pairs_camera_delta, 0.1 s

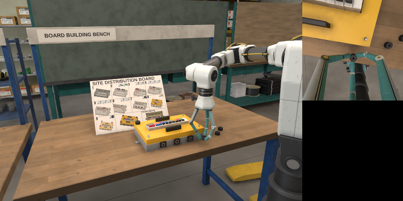R 241 169 936, 3 95 31, 100 -3 0, 19, tips 0 -14 199, 15 9 199, -14 8 199. Base. Camera 497, -3 -95 -30

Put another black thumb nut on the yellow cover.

position x=-39 y=-49 z=-20 rotation rx=-0.6 ry=-14.8 rz=-4.7 grip=-15 thumb thumb_x=+0 thumb_y=+14 thumb_z=-5 index index_x=-21 index_y=-13 index_z=-9 middle middle_x=+21 middle_y=-10 middle_z=-8 | base forward=+0 left=+0 turn_left=+0.0
